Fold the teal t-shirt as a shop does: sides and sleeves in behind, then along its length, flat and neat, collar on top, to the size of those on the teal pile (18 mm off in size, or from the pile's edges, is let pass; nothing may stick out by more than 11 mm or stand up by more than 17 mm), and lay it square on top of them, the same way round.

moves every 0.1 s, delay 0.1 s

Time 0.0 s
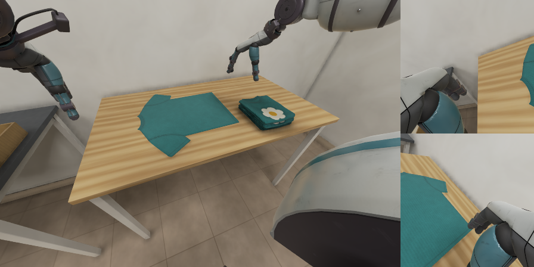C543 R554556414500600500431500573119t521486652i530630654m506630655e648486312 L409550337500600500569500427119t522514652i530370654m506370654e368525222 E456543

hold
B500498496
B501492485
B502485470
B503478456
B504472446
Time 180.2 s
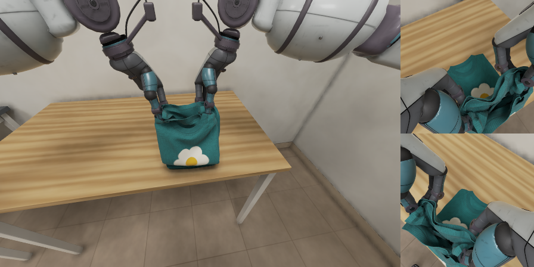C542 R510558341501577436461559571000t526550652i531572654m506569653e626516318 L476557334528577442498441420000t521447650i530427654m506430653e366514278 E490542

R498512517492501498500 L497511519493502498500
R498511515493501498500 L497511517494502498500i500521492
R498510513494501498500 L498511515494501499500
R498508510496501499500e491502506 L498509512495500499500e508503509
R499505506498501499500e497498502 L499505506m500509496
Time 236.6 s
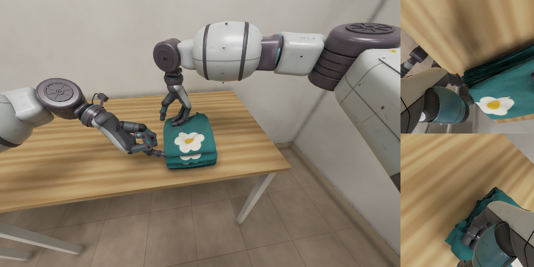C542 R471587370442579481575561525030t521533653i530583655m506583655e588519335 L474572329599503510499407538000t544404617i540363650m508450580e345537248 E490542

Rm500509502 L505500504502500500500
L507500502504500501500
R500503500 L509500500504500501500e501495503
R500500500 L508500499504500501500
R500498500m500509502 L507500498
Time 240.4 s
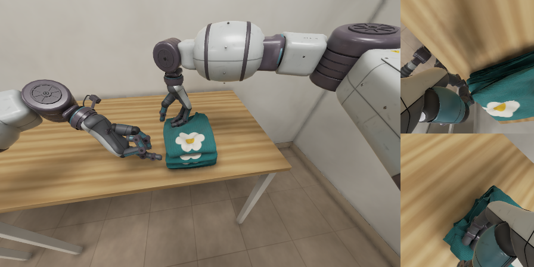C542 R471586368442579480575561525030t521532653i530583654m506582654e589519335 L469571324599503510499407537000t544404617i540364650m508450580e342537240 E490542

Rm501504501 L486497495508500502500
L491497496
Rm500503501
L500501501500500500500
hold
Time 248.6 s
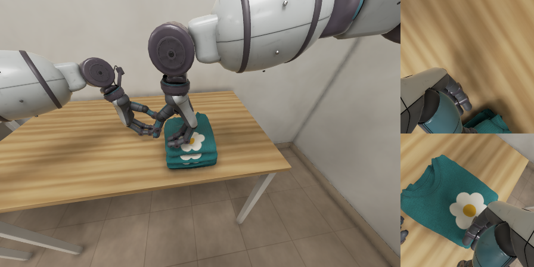C542 R476574329434575488573567514030t521533653i530583655m506584655e601493324 L458589366583554510554416508035t521470654i529414655m506414655e359527272 E490542

L507504505
hold
hold
hold
hold
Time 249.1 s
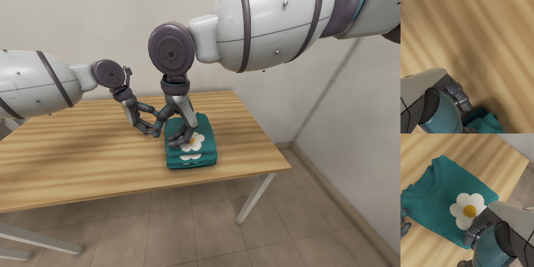C542 R476574329434575488573567514030t521533653i530583655m506584655e601493324 L461591368582557509557418507035t521470654i529414655m506414655e362527275 E490542

hold
hold
L503500500
L506501501t500499500m500501500
L508501501
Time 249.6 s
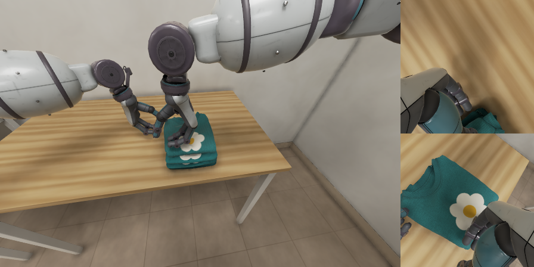C542 R476574329434575488573567514030t521533653i530583655m506584655e601493324 L462591368582557509557418507035t521470654i529414655m506414655e362527276 E490542

L507501501i501501500m500501500
L507501501e503496503
L507501500t500498500i500503500m500502500
L505499500t500496499i500503499m500501499
L501499500t500492498i500505498m500502499
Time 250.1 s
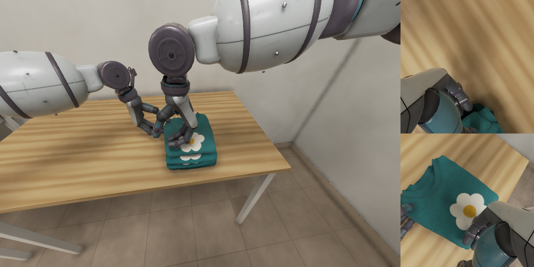C542 R476575329434575488573567514030t521533653i530583655m506584655e601493324 L466592369582557509557418507032t522468654i530416655m506416654e364527278 E490542

L499497501t500494499i500504499
L499497500i500502500m500501500
L500497500501500499500t500498500i500501500m500501500
L500497500t500503501i500498501m500500501
L499497500500500499500t500500501m500503501
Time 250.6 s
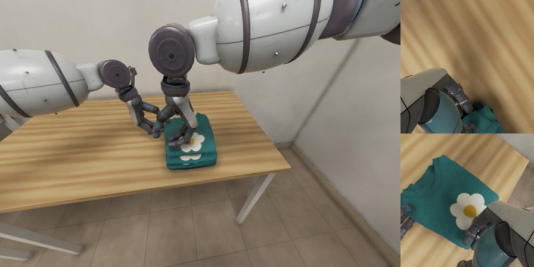C542 R476574329434575488573567514030t521533653i530583655m506584655e601493324 L466591369582557510556418507022t522462652i530420654m506417654e364526278 E490542

Lt500498501i500498501m500504501
L500499500i500499500m500505500
L501500500500500499500t500496500m500506500
Lt500497499i500503499m500502499
L501500500500500499500t501488496i500509498m500503498
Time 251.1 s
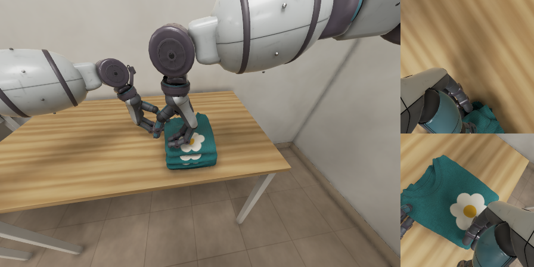C542 R476574329434575488573567514030t521533653i530583655m506584655e601493324 L465590369583555510555417507018t522459653i530418654m506424655e363527277 E490542

L501500500500500499500t499498500i500502500m500503500
L501501500500500499500t499500501i500502501m500503501
L501500500500500499500t499502502i500501501m500503501
L501500500500500499500t500498501i500503501m500505500
L502500501t500496500i500505500m500505500
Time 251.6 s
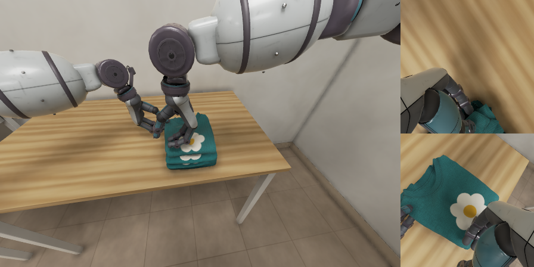C542 R476574329434575488573567514030t521533653i530583655m506584655e601493324 L466590369583554510554416507010t521456653i530424655m506427655e363527277 E490542

L502500501500500499500t500495500i500505500m500505500
L502499500t500495500i500506500m500505500
Lt500495500i500506500m500506500
Lt500494499i500507499m500506499
Lt500497499i500508499m500506499
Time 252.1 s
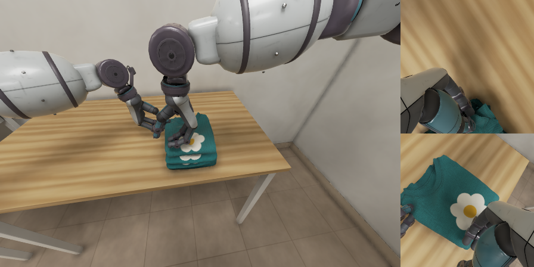C542 R476574329434575488573567514030t521533653i530583655m506584655e601493324 L467589369584553510553415507000t522452655i530430656m506434656e363528277 E490542

Li500508499m500504499
Lt501487496i499507497m500506497
Lt502473491i499514494m501510495
Lt504461484i498521490m501513493
Lt504461483i498524489m501512494
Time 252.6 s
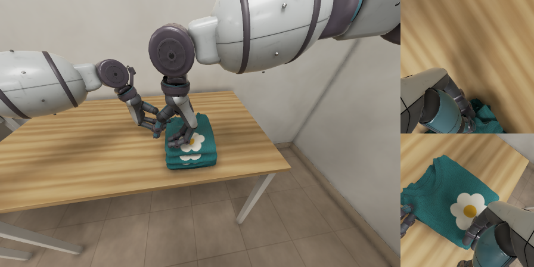C542 R476574329434575488573567514030t521533653i530583655m506584655e601493324 L467589369584553510553415507000t521451654i531433656m506438655e363528277 E490542

hold
Li493520490
Li494521490
Li496523489
hold
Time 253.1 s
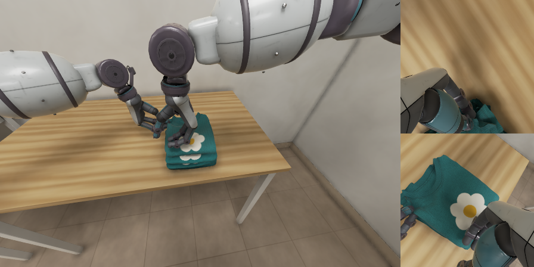C542 R476574329434575488573567514030t521533653i530583655m506584655e601493324 L467589369584553510553415507000t519448654i532435655m503438655e363528277 E490542

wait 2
R518498503500499501500t500496500i500504500m500503499 L499500501
R535496505499499503500t500495500i500505500m500504499 L498499501
R543496506499498504500m500504500e549512480 L500498501
R541497505499498503500e546511479 L500497501
R536498505499498503500e541514480 L498499501500500499500
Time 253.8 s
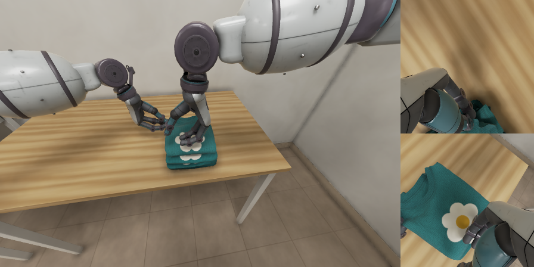C542 R490572331432572486570570515039t521528653i530588655m506588654e620498316 L466588369584553510553415507000t519448654i532435655m503438655e363527277 E490542

R533499505498498503500e537514480 L497500503
R532501505498499503500e534514480 L497502504500500499500
R531501505499499503500e532515480 L498501504500500498500
R529502504499498503500e530514480 L499501503
R526503504499498503500 L498501503501500499500
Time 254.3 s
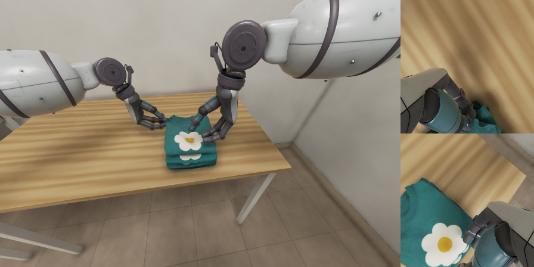C542 R508572333428567483565574515040t521528653i530588655m506588655e638505305 L465588371585551510551414506000t519448654i532435655m503438655e363528277 E490542

R523504504499498503500 L498500503501500498500
R521505503499499503500 L497501503
R520506503499499503500 L498501504500500498500
R518506502499498503500 L498500504
R516507502499498503500 L498501504500500499500
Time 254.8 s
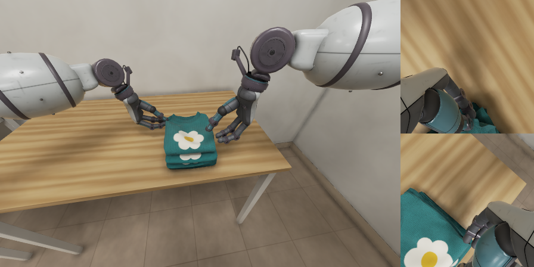C542 R520574335424562479560578516040t521528653i530588655m506588655e650513296 L464589372587548510548412506000t519448654i532435655m503438655e362530276 E490542

R514508502499499504500 L498500503500500498500
R512510501499499504500e511509488 L499501502
R510511501499498503500e510508490
R508511501499498503500e508508492 L500500500
R507512500499499503500e506508493
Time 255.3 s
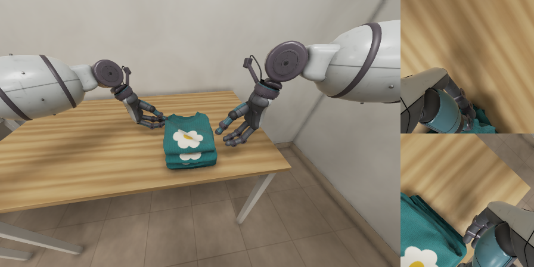C542 R526579335421557476554582516040t521528653i530588655m506588655e655519290 L464589374588547510546412506000t519448654i532435655m503438655e362531276 E490542

R504512500499499503500 Le501496501
R502514500499499503500
R500515500500498503500
R499515499500498503500
R499509499
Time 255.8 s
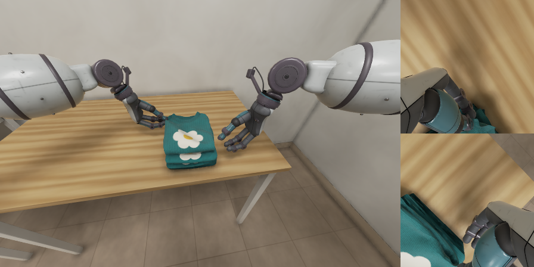C542 R528586335419552473549586517040t521528653i530588655m506588655e657523289 L464589373588547510546412506000t519448654i532435655m503438655e362530276 E490542

R500503500499500501500
hold
hold
L499501500i497523489
L498501500t505472488i497518492m503509495
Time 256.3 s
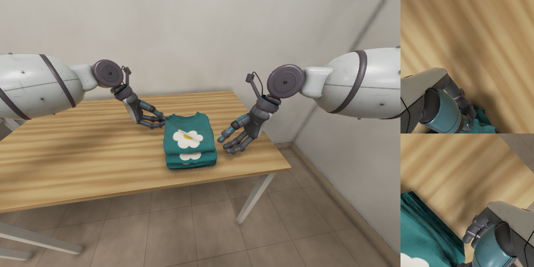C542 R528588335418550472548587516040t521528653i530588655m506588655e658523288 L464589373588547510546412506000t519448653i532435655m503438655e362530276 E490542

L497501500t504490496i498506497m502500498
L497500500t503499499i499502499m502498499
L498499499t503504500i500499499m502495499
L498499499t504502500i500501499m502498499
Lt504504500i500497499m501495500
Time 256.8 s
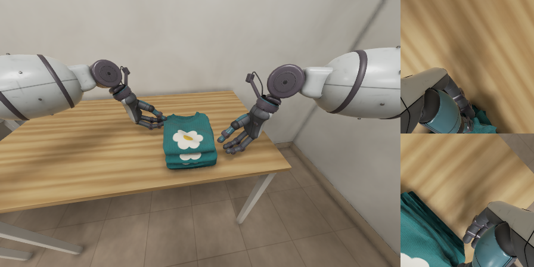C542 R528588335418550472548586516040t521528653i530588655m506588655e657523288 L462589373588547510546412506000t520452653i530433655m506433654e362530276 E490542

L498499500m500498501
Lt502506500i500494500m499495501
L498499500t499502500i500497501m499498500
L496499499t498504500i500495501m500495500
L493499499t498501500i500499500m500498500
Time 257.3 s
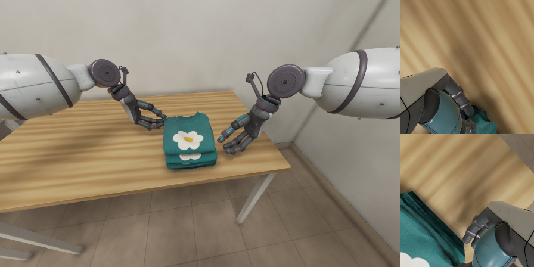C542 R528588335418550472548586516040t521528653i530588655m506588655e657523288 L461588373588547510546412506009t522457653i530427655m506428655e361530275 E490542

L492499499t499504500i500496500m500495500
L492500499t500501500i500499500m500499500
L492500499t500504500i500496500m500496500
L492499498t500506500i500494500m500494500
L494499499t500508500i500492500m500492500
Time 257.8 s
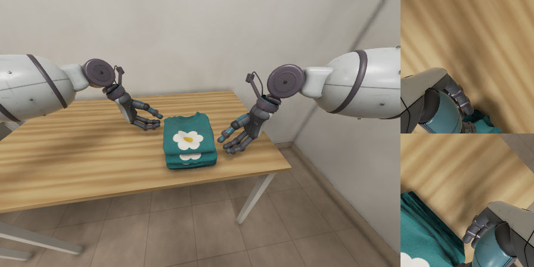C542 R528588335418550472548586516040t521528653i530588655m506588655e657523288 L457588372588547510546412506020t521462653i530422655m506422655e359531272 E490542

hold
hold
R500501500
L500500498
L499500486500501501500t500504500i500496500m500496500
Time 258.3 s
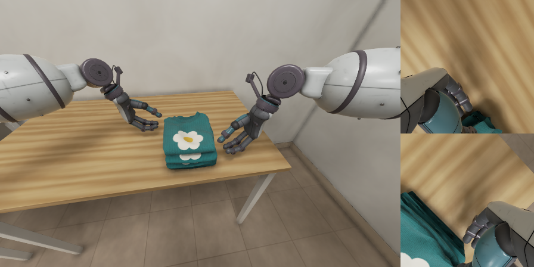C542 R528588335418550472548586516040t521528653i530588655m506588655e657523288 L456588372588547510546412506031t521468653i530416655m506416655e359531272 E490542

L498499474500502501500t500505500
L499498468500503500500e487496480
L500498468500503500500
L501499469500503501500
L503500470500503501500
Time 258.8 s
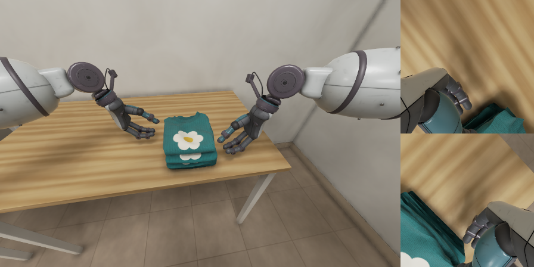C542 R528588335418550472547587516040t521528653i530588655m506588655e658523289 L456587358588548507548412504039t521472653i530412655m506412655e354530264 E490542

L505499470499503500500
L506500470499503500500e492498485
L508500470500503501500
L509500470500503501500
R500500500 L511501470499503500500
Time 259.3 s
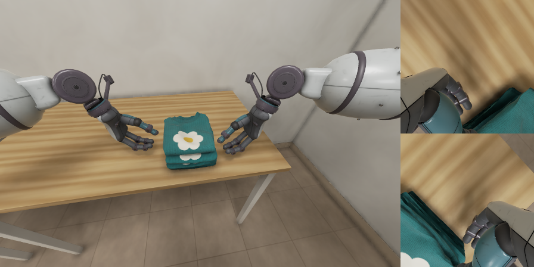C542 R528588335418550472548587516040t521528653i530588655m506588655e657524289 L459588341587549503549413501040t521472653i530412655m506412655e349530255 E490542

L512501471499503500500
L514501471500503501500e497496493
L514501473500503501500
L509500483
L503501495
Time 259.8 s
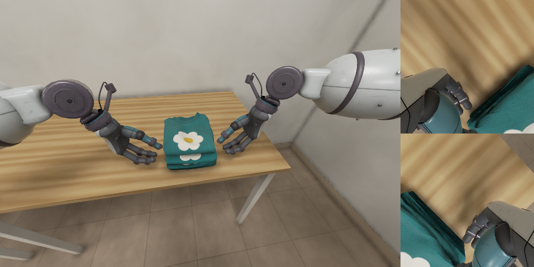C542 R527589335418550472548587516040t521528653i530588655m506588655e657524289 L465589326586550499550414499040t521472653i530412655m506412655e346530251 E490542

hold
hold
R502502514500502502500t500499500i500501500m500501500
R503503527500503503500
R503504532499504504500i500502500m500502500
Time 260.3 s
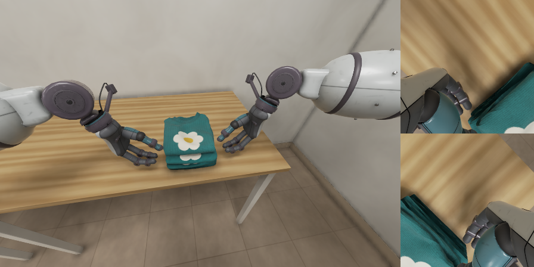C542 R528589341416548474546588515041t521527653i530589655m506589655e657525290 L466589326586550499550413499040t521472653i530412655m506412655e347530251 E490542

R501504533499504504500t500499500
R500503532499504504500t500498500i500502500e493501510
R499502530500504504500m500501500e492499510
R498503529500504503500t500498500m500501500
R497503529499505503500i500501500m500502500
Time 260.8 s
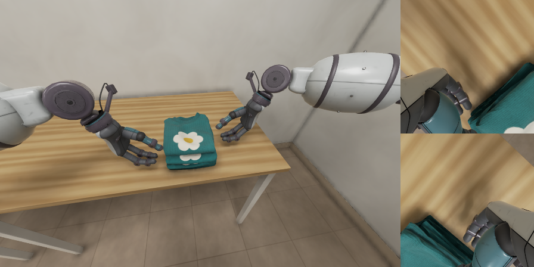C542 R528591358412542479541591510045t521525653i530591655m506591655e653526295 L466589326586550499550414499040t521472653i530412655m506412655e347530251 E490542

R495502529499505504500t501498500i500502500
R494502529500504504500
R493502527500504504500t500498500m500501500e488501513
R492501525499504504500
R491500516
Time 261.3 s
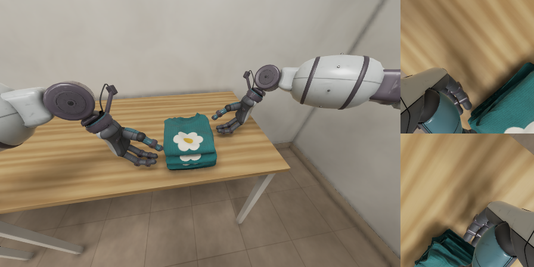C542 R524593374408535485534594506049t521523653i530593655m506593655e647529302 L466590326587550499550413499040t521472653i530412655m506412655e347530251 E490542

R491501506
R491499501501501500500
R492500500
R494500500
R496500501
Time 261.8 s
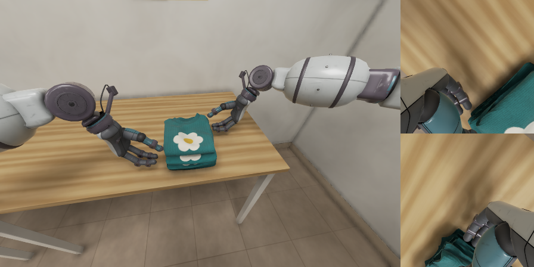C542 R520593376407535486534594506049t521523653i530593655m506593655e644529305 L466590326587550499550413499040t521472653i530412655m506412655e347530251 E490542

R497500501 L500500500
R497500501
R496500501
R496500501
R497500501
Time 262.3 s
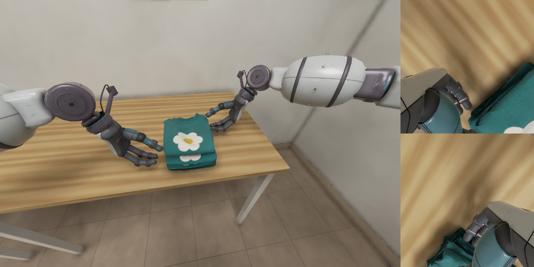C542 R518593376407535486534594506050t521523653i530593655m506593655e643529306 L466590326587550499550413499040t521472653i530412655m506412655e347530251 E490542

R497500501m500501500
hold
hold
hold
hold
R508499499t500501500i500499500m500499500e505505496 L501500500500500501500e501504503
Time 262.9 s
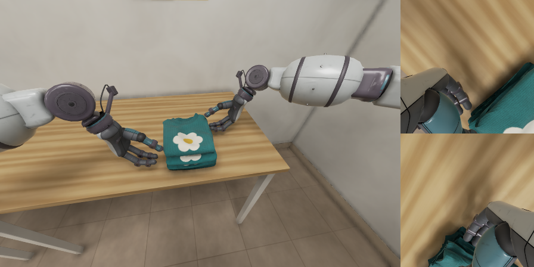C542 R517593377407535486534594506050t521523653i530593655m506594655e642529307 L466590326587550499550413499040t521472653i530412655m506412655e347530251 E490542

R515498496t500504500i500497500m500498500 L502499501500499503500
R516497487500500497500t501515498i500491499m500495499 L503499501500498504500
R512494478501499494500t500502500i500498500m500497500 L504497501500498504500
R508496473501499493500t500502500i500498500m500498500 L502499500499498503500
R506497473501499493500t501510498i500492498m500495499 L501499501500498503500
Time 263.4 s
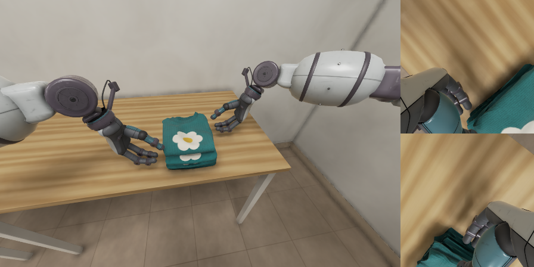C542 R524590368410541486540591507039t521529653i530588654m506590654e649527300 L467588326583555501555417501040t521472653i530412655m506412655e348528254 E490542

R504497474501499492500t500499500i500499500m500499500 L502500501500499503500
R504497473501499492500t500496501i500503501 L503500501500499504500
R502497474501499493500m500501501e504489493 L503499501500498504500
R501497474501499493500 L503498501500498504500
R499497474501499492500 L503499501500498503500
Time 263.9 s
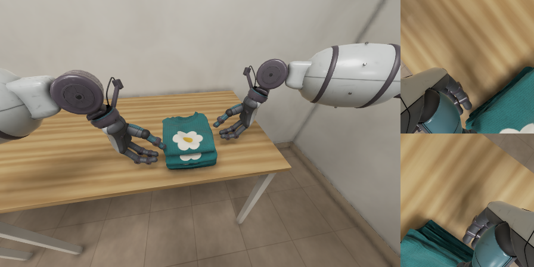C542 R526588353416553486552585509039t522529653i530588655m506588655e652521296 L468587326579561503561420503040t521472653i530412655m506412655e350525258 E490542

R497497474501499492500 L503499501500498503500
R496498475501499493500 L503500501499499504500
R495498475501499493500 L503499501499499504500
R494498475501499493500e493488505 L503499501500498503500e505493506
R493498477501499493500 L502499500500498503500e506492507
